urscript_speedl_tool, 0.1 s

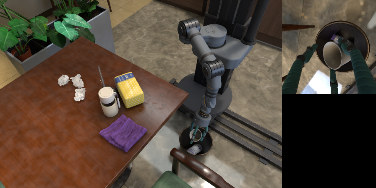R 269 1322 707, -21 93 -30, -43 18 88, 81. Camera 1626, -5 77 64, 100 6 0

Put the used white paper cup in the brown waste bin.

speedl(in_tool([-0.071, 0.011, 0.156, 0.01, 0.04, 0.01]), a=5)
rq_move(95)
